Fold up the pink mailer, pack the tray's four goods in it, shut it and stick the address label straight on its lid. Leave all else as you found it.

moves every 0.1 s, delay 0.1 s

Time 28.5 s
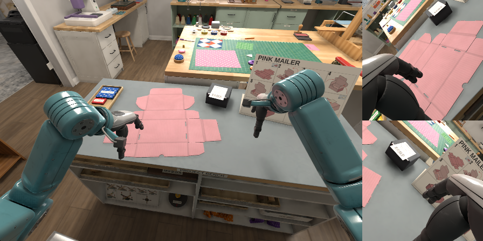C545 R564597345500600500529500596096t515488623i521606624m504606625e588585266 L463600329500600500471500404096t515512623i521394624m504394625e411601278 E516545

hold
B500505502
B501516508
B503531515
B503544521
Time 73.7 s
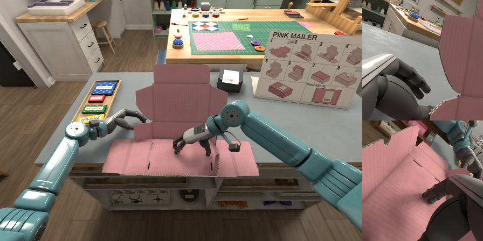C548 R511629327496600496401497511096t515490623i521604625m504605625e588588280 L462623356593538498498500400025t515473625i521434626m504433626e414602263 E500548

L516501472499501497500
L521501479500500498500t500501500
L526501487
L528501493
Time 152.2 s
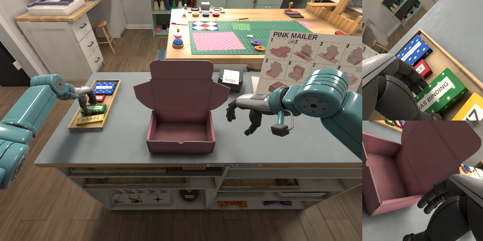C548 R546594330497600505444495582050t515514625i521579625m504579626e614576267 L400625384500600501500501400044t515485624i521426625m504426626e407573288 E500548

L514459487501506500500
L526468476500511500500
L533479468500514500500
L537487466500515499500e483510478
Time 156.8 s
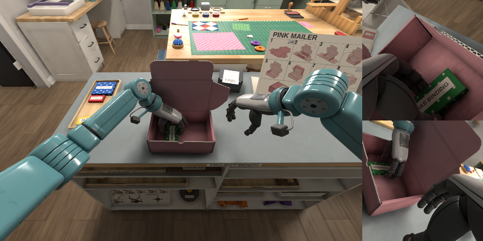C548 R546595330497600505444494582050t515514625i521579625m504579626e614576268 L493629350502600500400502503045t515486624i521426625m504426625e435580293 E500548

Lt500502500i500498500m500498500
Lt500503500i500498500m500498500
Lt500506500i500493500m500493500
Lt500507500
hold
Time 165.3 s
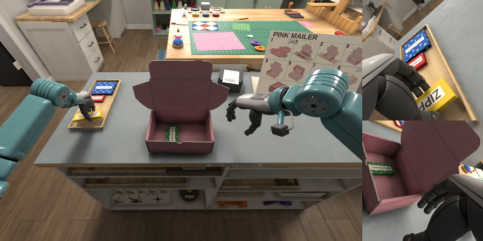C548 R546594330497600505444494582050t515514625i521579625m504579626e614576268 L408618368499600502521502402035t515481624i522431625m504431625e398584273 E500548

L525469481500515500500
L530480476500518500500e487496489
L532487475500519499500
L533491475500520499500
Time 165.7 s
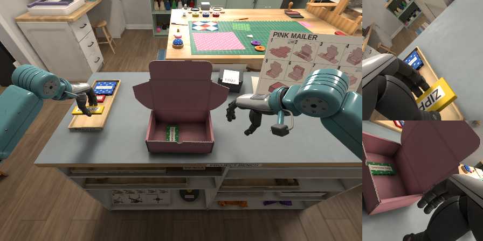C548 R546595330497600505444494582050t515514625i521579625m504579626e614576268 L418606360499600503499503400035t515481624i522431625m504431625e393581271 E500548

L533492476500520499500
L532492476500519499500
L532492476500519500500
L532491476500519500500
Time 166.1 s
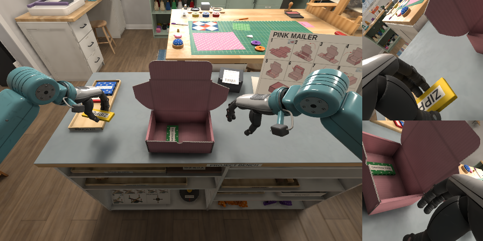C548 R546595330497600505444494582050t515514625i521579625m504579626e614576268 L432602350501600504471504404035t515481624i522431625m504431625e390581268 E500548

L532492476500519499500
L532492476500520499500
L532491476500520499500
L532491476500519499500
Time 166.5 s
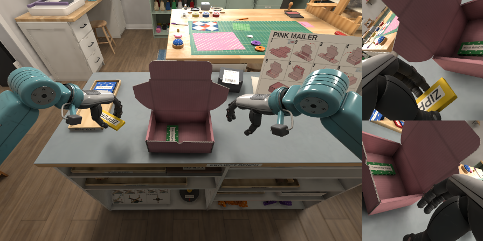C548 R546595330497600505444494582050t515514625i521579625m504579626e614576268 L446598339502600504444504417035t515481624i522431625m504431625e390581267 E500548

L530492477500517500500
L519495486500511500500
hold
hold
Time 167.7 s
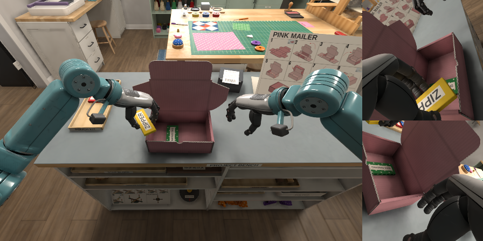C548 R546595330497600505444495583050t515514625i521579625m504579626e614576268 L476598336503600502412503453035t515481624i521431625m504431625e404582280 E500548

L544505511500519500500
L544505511500519500500
L543505511500519501500
L543507510500518501500
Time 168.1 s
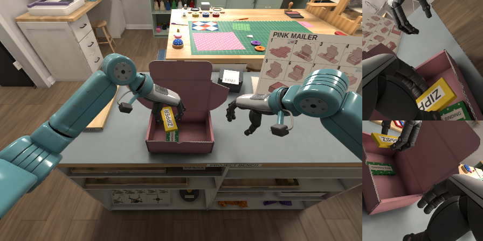C548 R546595330497600505444495583050t515514625i521579625m504579626e614576268 L495600341503600500402503480035t515481624i521431625m504431625e421579291 E500548

L538516509500516500500t500489498m501505498
L531526508500513500500
L518535505501508500500
L507541502
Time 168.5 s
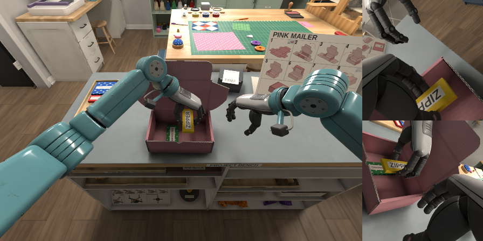C548 R546595330497600505444494583050t515514625i521579625m504579626e614576268 L510608344502600499400502502035t515481624i521431625m505431625e438575296 E500548

L500544500
L499541500
L500531500
L500520500
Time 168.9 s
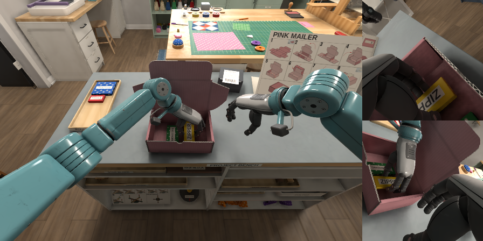C548 R546595330497600505444494582050t515514625i521579625m504579626e614576268 L510626344502600499400502503035t515481624i521431625m505431625e442580293 E500548

L500509500
hold
L499503500
hold
hold
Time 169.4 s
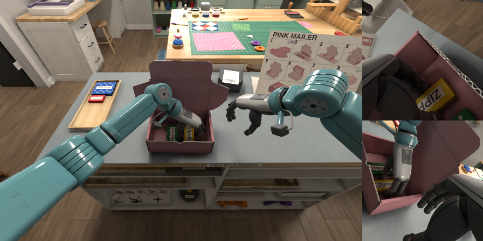C548 R546595330497600505444494582050t515514625i521579625m504579626e614576268 L510629345502600500400502503035t515481624i521431625m505431625e443581292 E500548

Lt500493499i500504499m500503499
Lt500498500i500501500m500501500
Lt500501500i500499500m500499500
Lt500501500i500498500m500498500
Lt500502500i500498500m500498500
Lt500503500i500498500m500498500
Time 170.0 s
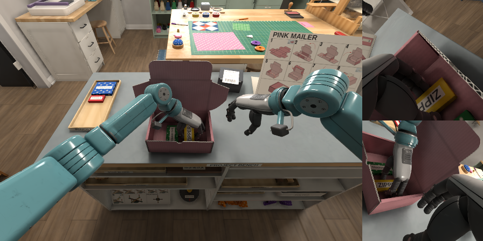C548 R546595330497600505444494582050t515514625i521579625m504579626e614576268 L510629345502600500400502503038t515483624i521430625m505430625e443581292 E500548

Lt500506500i500493500m500493500
Lt500506500i500493500
Lt501506501
Lt501505501
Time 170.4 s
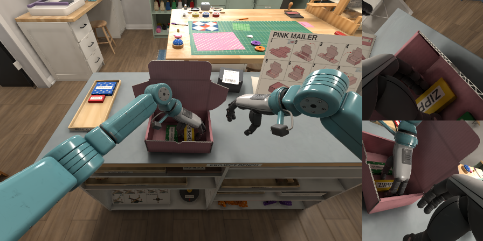C548 R546595330497600505444494582050t515514625i521579625m504579626e614576268 L510629345502600500400502503047t515485624i521423626m505424625e443581292 E500548

Lt501505501m499499501
hold
L499500499
L499490499t500502500m500499500
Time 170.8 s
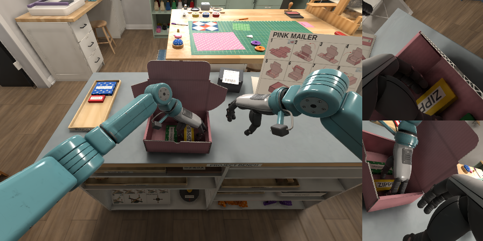C548 R546595330497600505444494582050t515514625i521579625m504579626e614576268 L510629345502600500400502503052t515489625i521422626m504422626e443581292 E500548

L499476500t500497500
L500461501i500502500m500501500
L499453500t500499500i500499500m500500499
L494450499500497500500t500497500i500499500
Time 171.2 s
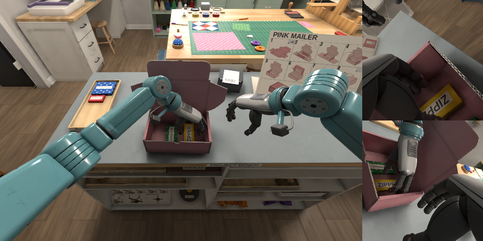C548 R546595330497600505444494582050t515514625i521579625m504579626e614576268 L510620344502600500400502503051t515488625i521422626m504421626e441579294 E500548

L486456497500493500500i500499500m500499500
L476472494499488499500
L469486492499484499500
L466494491500482500500
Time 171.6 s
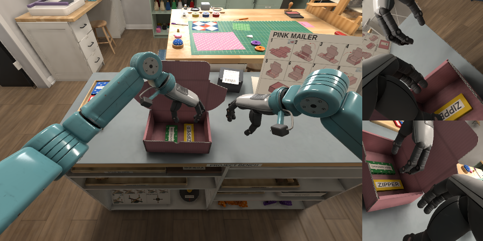C548 R546595330497600505444494582050t515514625i521579625m504579626e614576268 L504602343502600500400502493050t515486625i521421626m504421625e433576295 E500548

L466496492500482500500
L466496492500482500500
L466496492500482500500
L466496491500482499500e467504482
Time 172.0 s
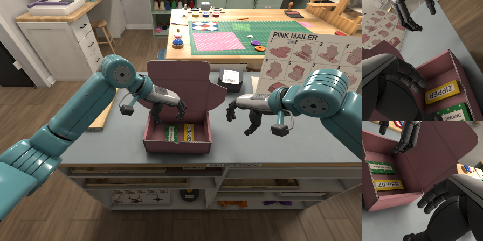C548 R546595330497600505444494582050t515514625i521579625m504579626e614576267 L490599340503600501406503467049t515485625i521421626m504421625e418581289 E500548

L466497491500483499500
L466496492500483500500
L467496492500482500500
L466496492500482500500
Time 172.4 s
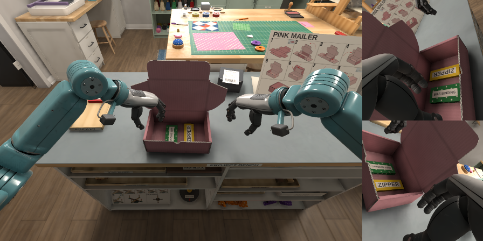C548 R546594330497600505444494582050t515514625i521579625m504579626e614576268 L475597336503600503418504443049t515485625i521421626m504421625e405582280 E500548

L466497491500482500500
L466497491500482500500
L470497492500485500500
L483498496500492500500
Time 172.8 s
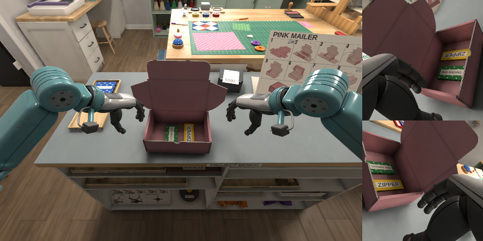C548 R546594330497600505444494582050t515514625i521579625m504579626e614576268 L461596333503600504436505423049t515485625i521421626m504421625e395582271 E500548

hold
hold
L500500500499500500500
L500500500
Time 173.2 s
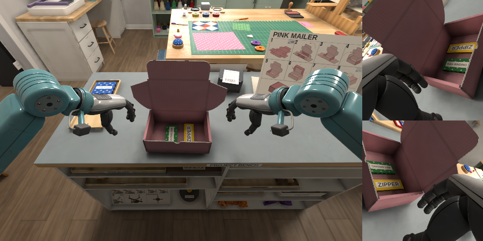C548 R546595330497600505444494582050t515514625i521579625m504579626e614576267 L456595332503600504442505419049t515485625i521421626m504421625e392582269 E500548

L500500500500500500500
B500501501
L500500500 B502507505
B504518512
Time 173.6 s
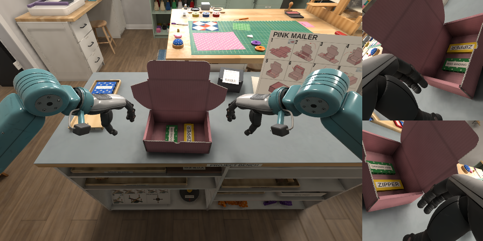C548 R546595330497600505444494582050t515514625i521579625m504579626e614576268 L456595331503600504442505419049t515485625i521421626m504421625e392581269 E500548

B506530520
B508540527
B510548533
B511555537
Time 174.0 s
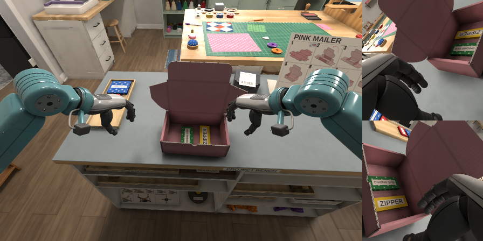C548 R546595330497600505444494582050t515514625i521579625m504579626e614576268 L456595332502600504442505419049t515485625i521421626m504421625e391581269 E500548

B511559541
B511562543
B511563543
B512561541
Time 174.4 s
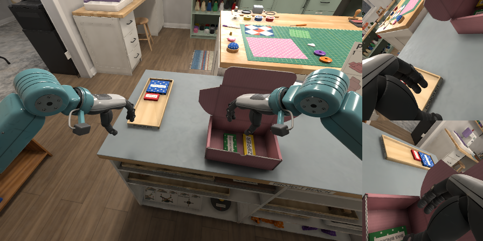C548 R546595330497600505444495582050t515514625i521579625m504579626e614576268 L456595332503600504442505419049t515485625i521421626m504421625e392581269 E500548

B511556539
B510551535
B508544530
B507534524
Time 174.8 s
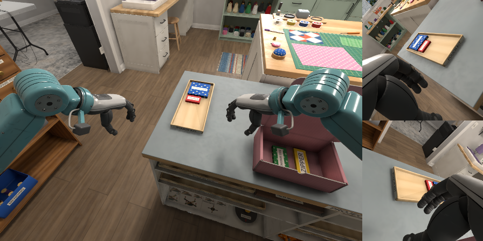C548 R546595330498600505444495583050t515514625i521579625m504579626e614576267 L456595332503600504442505419049t515485625i521421626m504421625e392581269 E500548

B505524517
B503513509
B504502502
B514494499
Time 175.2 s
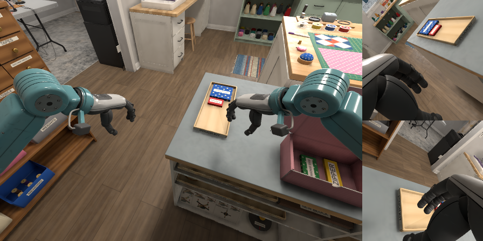C548 R546594330498600505444495583050t515514625i521579625m504579626e615576267 L456595332503600504442505419049t515485625i521421626m504421625e392581269 E500548

B527489499
B534488500
B530490500
B517494500
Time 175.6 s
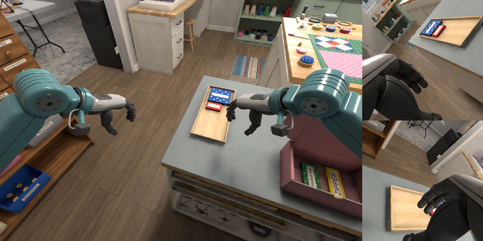C548 R546595330497600505444494583050t515514625i521579625m504579626e614576267 L456595331503600504442505419049t515485625i521421626m504421625e392581268 E500548

hold
hold
hold
hold
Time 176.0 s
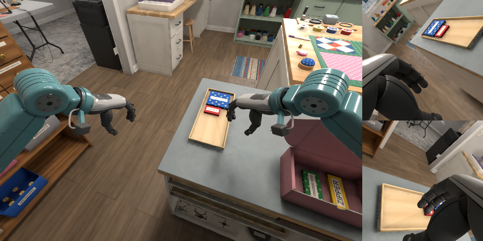C548 R546594330497600505444494582050t515514625i521579625m504579626e614576268 L456595332503600504442505419049t515485625i521421626m504421625e392582269 E500548

hold
hold
hold
hold
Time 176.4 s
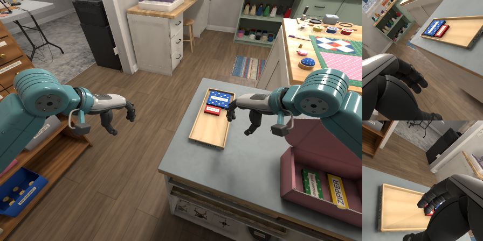C548 R546594330497600505444494582050t515514625i521579625m504579626e614576268 L456595332503600504442505419049t515485625i521421626m504421625e392582269 E500548

R497503515500508500500t500497500i500503500m500503500
R495505530499516500500
R493506538499520500500
R493506537499520500500
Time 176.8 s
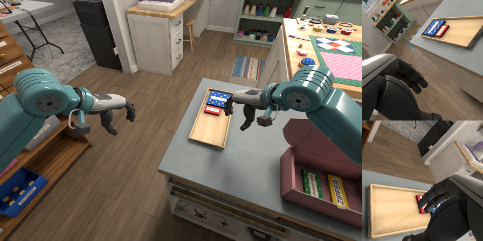C548 R545596338498600504457495590055t515512625i521581625m504582626e610578272 L456595332503600504442505419049t515485625i521421626m504421625e392581269 E500548

R493506536500520500500
R494506537500520500500
R494506538500519500500
R494506537500519500500
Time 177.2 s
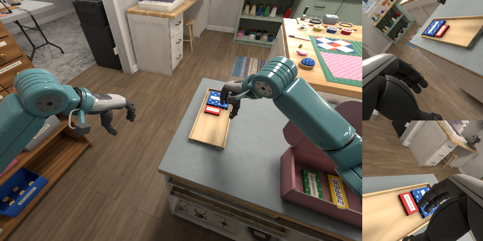C548 R542599354499600503485497599056t515512625i521582625m504582626e597579281 L456595332503600504442505419049t515485625i521421626m504421625e392581269 E500548

R493506537500520499500
R493507537500520499500
R493508537500520500500
R494512536500519500500
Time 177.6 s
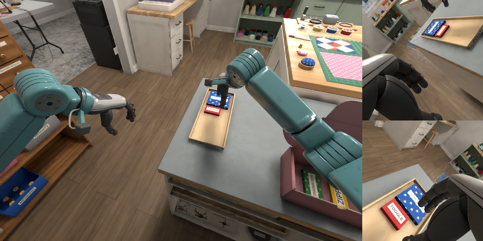C548 R540601370500600502513498599056t515512625i521582625m504582626e583577290 L456595332503600504442505419049t515485625i521421626m504421625e392581269 E500548

R495525529500515500500
R497535521501511500500
R499526511501506500500
R500510503
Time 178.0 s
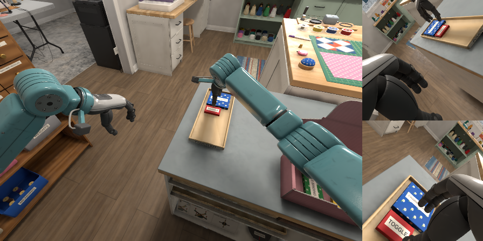C548 R538612381501600501533499594056t515512625i521582625m504582626e569574295 L456595332503600504442505419049t515485625i521421626m504421625e392581269 E500548

R500502500
hold
R499503500499500500500
R498517498493500502500
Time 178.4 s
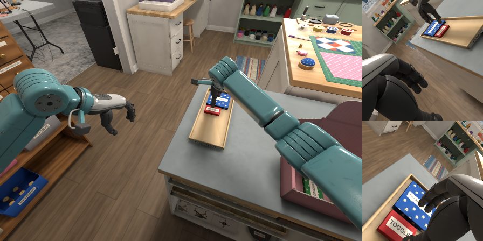C548 R538613381501600502534498594056t515512625i521582625m504582626e568575295 L456595332503600504442505419049t515485625i521421626m504421625e392581269 E500548

R496530496489500504500
R497528496491501503500
R499517499
R501508501
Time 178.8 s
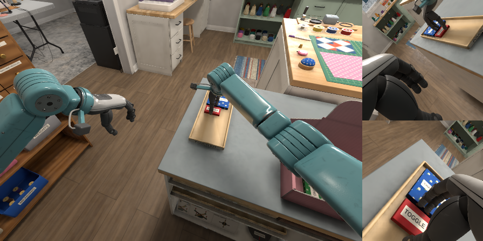C548 R537623379497599490534511593056t515512625i521582625m504582626e563574296 L456595332503600504442505419049t515485625i521421626m504421625e392581269 E500548

R501504502
R501503502
R501503501m500502500
R500504499i500502500
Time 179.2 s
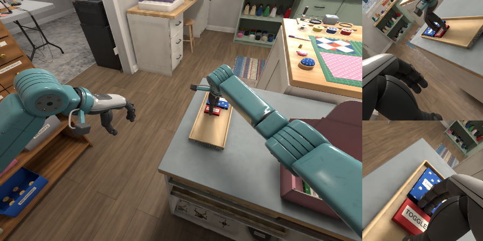C548 R537624381497599490534510593054t515512625i521580625m504580625e562574296 L456595332503600504442505419049t515485625i521421626m504421625e392581269 E500548

R500505497i500503500m500503500
R499505494m500503501
R498505491m500503501
R498504490
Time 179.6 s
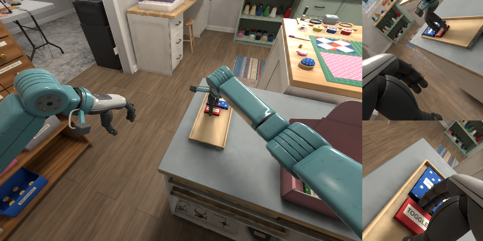C548 R536625379497600491534509593057t515511625i521583625m504583625e563575295 L456595332503600504442505419049t515485625i521421626m504421625e392582269 E500548

R498505490e507505497
R499505493m500499501
R500504496499500500500
R501502499505500499500i499499501m500498501
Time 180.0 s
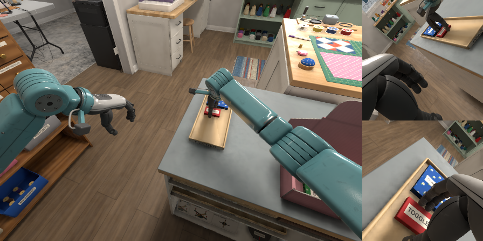C548 R535625377497600491534509594059t515511625i521584625m504585625e565577294 L456595332503600504442505419049t515485625i521421626m504421625e392582269 E500548

R503500500510500497500i499498501m500497501
R503499500508500497500i500498500
hold
Rm500500499
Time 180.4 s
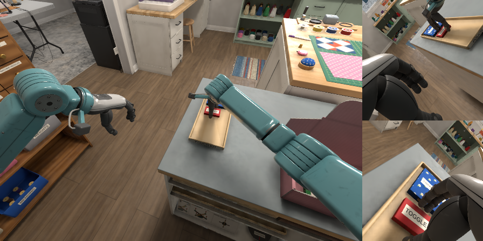C548 R536625377501600502534498594056t515511625i521582626m504582626e568580292 L456595332503600504442505419049t515485625i521421626m504421625e392581269 E500548

hold
hold
R502501502500498500500
R503503504500497500500
R502505503
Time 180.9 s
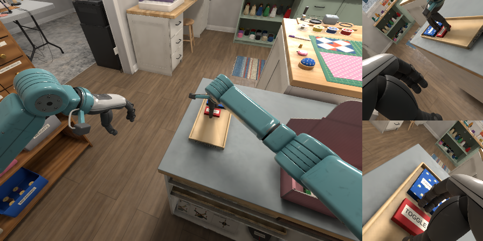C548 R537625377501600502532498595056t515511625i521582625m504583625e569580292 L456595332503600504442505419049t515485625i521421626m504421625e392581269 E500548

R501507500
R499507498
R499506497
hold
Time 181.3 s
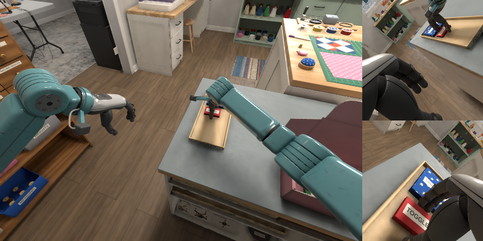C548 R537627378501600502532498595056t515511625i521582625m504582625e569581291 L456595332503600504442505419049t515485625i521421626m504421625e392581269 E500548

hold
hold
Rt500504500i500495500m500495501
hold
Rt500504500i500495500m500495500
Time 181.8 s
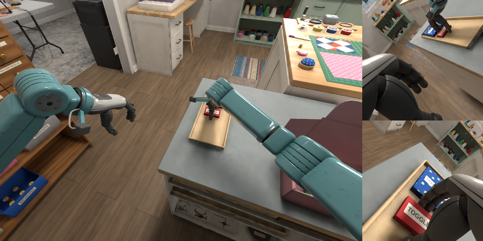C548 R537628377501600502532498595055t515511625i521581625m504581625e569581291 L456595332503600504442505419049t515485625i521421626m504421625e392582269 E500548

Rt500505500i500495500m500494500
Ri500495500m500494500
Ri500495500m500495500
Rt500505500i500495500m500494500
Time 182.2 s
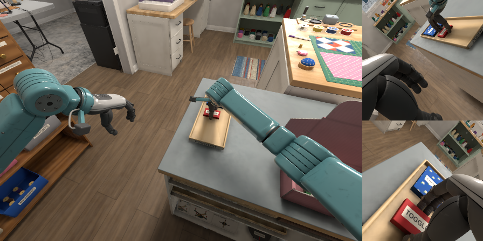C548 R537628377501600501532499595045t515514625i521574625m504574626e569581291 L456595332503600504442505419049t515485625i521421626m504421625e392582269 E500548

Rt500501500i500499500m500499500
Rt500506499i500498499m500499499
Rt500510499i500495499m500498499
Rt500512498i500494498m500496498
Ri500494499m500496499
